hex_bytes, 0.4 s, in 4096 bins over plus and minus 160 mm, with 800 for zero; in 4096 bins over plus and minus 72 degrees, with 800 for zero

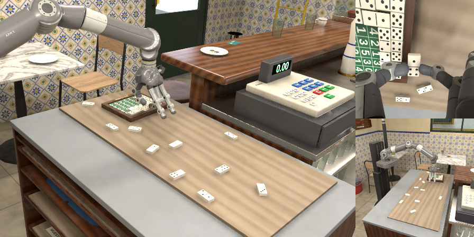R -80 667 1469, 2 100 1, 79 0 -62, 17, tips 0 -23 158, 30 113 167, 0 18 160, -30 113 167. Base. Camera 738, 3 44 90, 100 -7 0

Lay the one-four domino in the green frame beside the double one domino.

9AA54F7CD7D784531BFB5800800800800800800800800800800800800800800800
